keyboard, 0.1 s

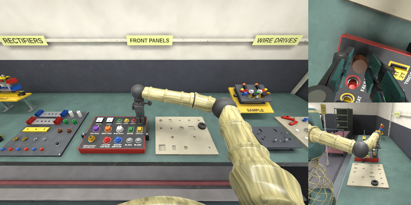R -98 626 619, 0 100 1, -1 1 -100, 34. Base. Head -12 38. Camera 1503, 0 61 79, 100 0 0

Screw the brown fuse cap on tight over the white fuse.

> f1 q10
